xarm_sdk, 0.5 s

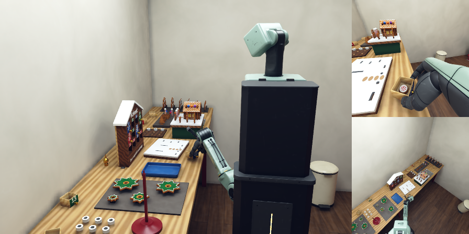R 566 362 897, 27 52 -81, 88 -47 0, 33, tips 19 20 149, 20 91 150, 8 53 77, -13 50 69. Base. Camera -1126 131 1611, 94 19 -28, 19 -98 -2
arm.set_servo_cartesian([566.4, 362.2, 897.0, -179.8, -35.9, 61.9])
arm.set_gripper_position(244)
arm.move_thumb(19.0, 20.2, 148.7)
arm.move_index(19.7, 91.4, 149.7)
arm.move_middle(8.0, 53.4, 76.6)
arm.move_ring(-13.5, 50.1, 68.9)
base.move(0.0, 0.0, 0.0)

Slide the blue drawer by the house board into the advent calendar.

arm.set_servo_cartesian([571.3, 390.7, 928.6, -179.8, -35.9, 65.7])
arm.set_gripper_position(132)
arm.move_thumb(21.0, 40.2, 145.7)
arm.move_index(21.8, 72.1, 146.6)
arm.move_middle(8.0, 53.5, 76.2)
arm.move_ring(-13.5, 52.1, 67.9)
base.move(-0.1, 0.0, 0.0)
